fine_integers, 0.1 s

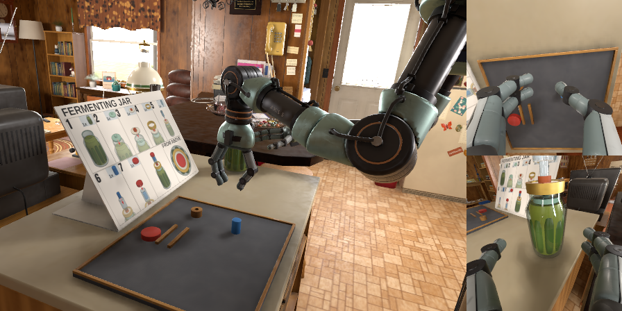R 595 -24 106, 54 81 -23, 83 -56 0, 115, tips 0 -67 145, 12 65 147, -12 65 147. L 442 346 106, 6 -2 -100, -99 -15 -6, 33, tips 0 25 145, 12 -25 147, -12 -24 146. Base. Camera 6 908 399, 58 -75 -31, -78 -63 6
59491,-2443,10584,-18463,-9850,-14526,11514,0,-6693,14514,1151,6519,14672,-1151,6544,14681,44173,34590,10633,-23651,20281,-884,3252,0,2520,14535,1151,-2452,14652,-1151,-2432,14642,0,0,0

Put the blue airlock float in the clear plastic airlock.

59455,-2400,10610,-18467,-9842,-14531,11537,0,-6750,14526,1152,6603,14661,-1151,6579,14672,40221,37389,9036,-23100,21192,-377,3288,0,2550,14542,1151,-2491,14653,-1151,-2404,14688,0,-5,2
